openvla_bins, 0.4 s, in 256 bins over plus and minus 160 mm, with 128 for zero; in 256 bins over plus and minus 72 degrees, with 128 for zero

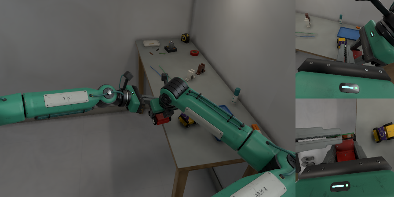R 46 61 884, -19 41 89, 93 -20 29, 52. L 29 7 867, 87 7 49, 34 63 -70, 4. Camera 734, 2 -78 -63

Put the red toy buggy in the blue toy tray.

128 128 128 128 129 128 98 128 139 137 125 129 127 0
